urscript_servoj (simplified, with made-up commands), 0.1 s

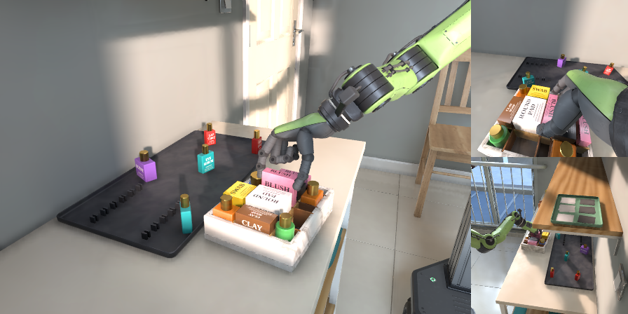R joints 18 44 74 -74 105, 532 -605 885, 46 -13 -88, -22 -98 3, 42, tips 16 8 124, 15 85 126, 6 45 63, -10 44 55. Torso joints 715. Base. Camera 1092 -443 1189, -83 -37 -41, -40 91 -1
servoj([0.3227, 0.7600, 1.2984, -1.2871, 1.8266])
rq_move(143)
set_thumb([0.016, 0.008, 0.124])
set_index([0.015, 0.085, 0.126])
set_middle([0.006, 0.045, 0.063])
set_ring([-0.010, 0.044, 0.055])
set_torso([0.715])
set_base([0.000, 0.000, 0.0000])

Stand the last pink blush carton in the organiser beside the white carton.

servoj([0.3269, 0.7631, 1.3043, -1.2981, 1.8233])
rq_move(183)
set_thumb([0.017, 0.020, 0.124])
set_index([0.016, 0.073, 0.125])
set_torso([0.694])
set_base([0.000, 0.000, -0.0002])
